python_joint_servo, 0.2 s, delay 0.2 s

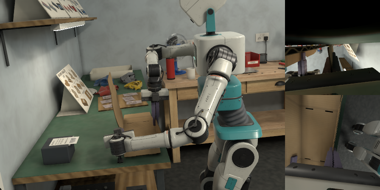R joints 89 -1 -98 96 -94 82 -2, 353 85 52, 4 1 -100, -98 -17 -4, 2. L joints 26 38 -23 66 -54 78 -89, 510 178 50, 15 -98 -16, 98 17 -11, 2. Torso joints 376. Base. Camera 220 1477 568, 13 -96 -26, -99 -11 -8
right.servo_j([1.552, -0.020, -1.709, 1.672, -1.647, 1.429, -0.041])
right.gripper.move(0.002)
left.servo_j([0.448, 0.664, -0.405, 1.151, -0.951, 1.367, -1.558])
left.gripper.move(0.002)
torso.move(0.376)
base.move(0.000, 0.000, 0.000)

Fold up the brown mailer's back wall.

right.servo_j([1.548, -0.023, -1.716, 1.670, -1.655, 1.426, -0.040])
right.gripper.move(0.026)
left.servo_j([0.405, 0.666, -0.380, 1.192, -0.961, 1.340, -1.660])
left.gripper.move(0.000)
